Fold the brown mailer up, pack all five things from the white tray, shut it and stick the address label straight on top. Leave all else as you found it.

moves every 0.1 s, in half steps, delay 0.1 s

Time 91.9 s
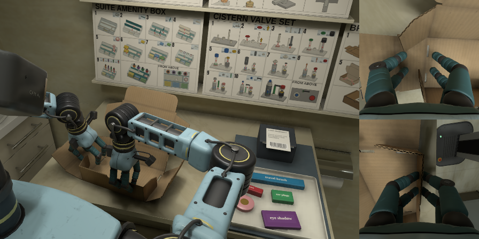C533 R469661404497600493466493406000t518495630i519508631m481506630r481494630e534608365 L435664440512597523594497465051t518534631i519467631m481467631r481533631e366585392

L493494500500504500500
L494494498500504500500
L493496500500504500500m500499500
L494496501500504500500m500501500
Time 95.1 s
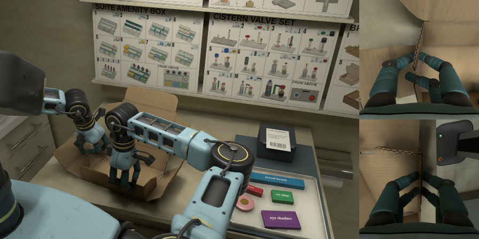C533 R469661405498600493463493407000t519495630i519508631m481507630r481495630e534608365 L440663444511597524592499460000t518504630i519491630m481449631r481480614e372586394

L506514472
R498508503502502501500 L506512477r500500499e497498498
hold
hold
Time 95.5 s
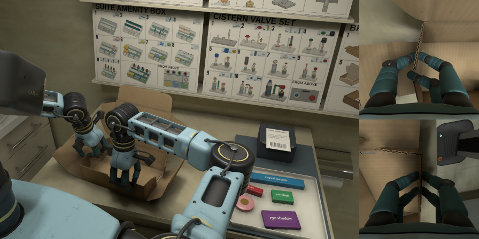C533 R470661405498600493462493408000t519495630i519508631m481507630r481495629e534608365 L439665442511596524591500459000t519504629i519491630m481448630r481483617e371585394

hold
hold
hold
L510504490t500488493i500521488m500531498
L507504493496496495500t500497499i500505498m500507501
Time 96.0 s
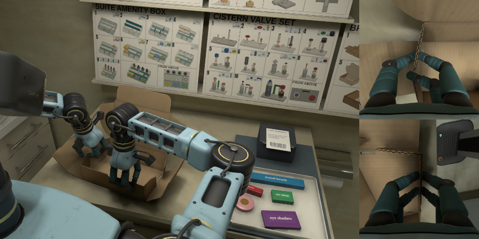C533 R470661405498600493462493408000t519495630i519508631m481507630r481495629e534608365 L439665442511596524591500460000t519504629i519491630m481448630r481482616e371585393

L505504494t500501500i500498500m500499500r500502500
L500502497t500504500i500497500m500498500r500504501
L496500502t500509500i500492499m500497500r500511504
L495496504t500516501i500489500m500498501r500531512
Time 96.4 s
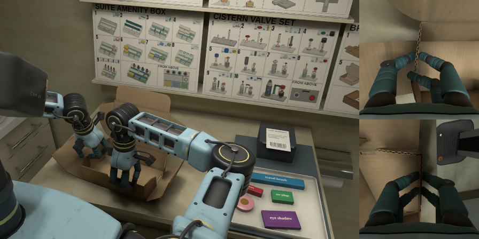C533 R470661405497600494462493408000t519495630i519508631m481507630r481495630e534608365 L440665441513596523592498460003t519507630i519488631m481444630r481485616e371585393

L495490506t500513501i500490500r500535513
L495486506i500495501m500497501r500526510
L496484505r500514505
L496484505m500499500r500506502
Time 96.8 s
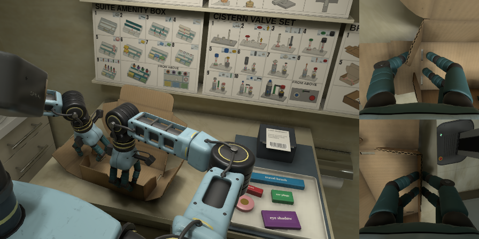C533 R469661405497600494462493408000t519495630i519507631m481507630r481495630e533608365 L439663442513597523592497461028t519521631i519478631m481442631r481517629e370585393

L498484506r500503501
L498484506m500502500
Lm500505500
L500494500m500507500
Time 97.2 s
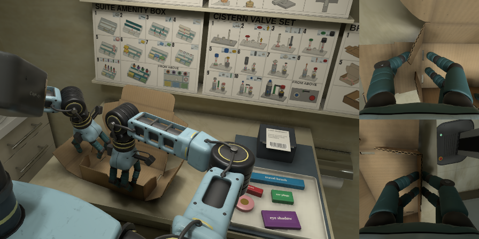C533 R469661405497600494462493408000t519495630i519508631m481507630r481495630e533608365 L439661443513596523592497461028t519522631i519478631m481443631r481521631e370584393

Lm500509500
Lm500510500
Lm500510500r500501501
Lm500510500
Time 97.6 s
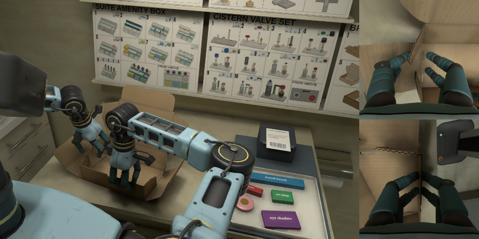C533 R469661405497600494462493408000t519495630i519508631m481507630r481495630e533608365 L439660443513596523592497461028t519522631i519477632m481453631r481521631e369584393

Lm500510499r500501500
Lm500510500
Lm500510500
Lt500503500i500497499r500503500
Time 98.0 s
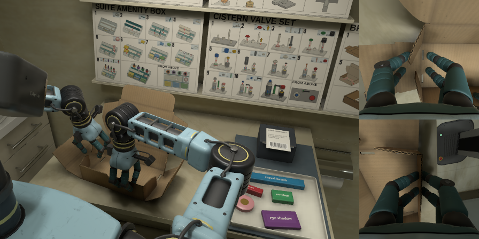C533 R469661405497600494462493408000t519495630i519508631m481507630r481495630e533608365 L439660443513596523592497461028t519522631i519477632m481465631r481522631e369584393

Lt500516501i500485500m500491500r500516500
L502502497t500516501i500484500m500491500r500516500
L505502496t500512500m500494500r500513500
L505502496
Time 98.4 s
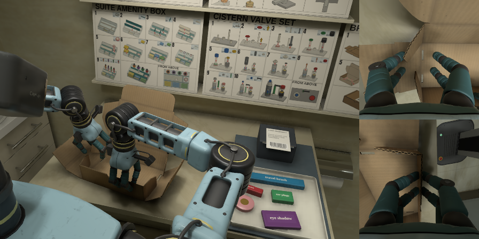C533 R469661405497600494462493408000t519495630i519508631m481507630r481495630e533608365 L439660443513596523592497461055t519536632i519465632m481461631r481535631e370584393

L505502496
L505502496
L506502495
hold
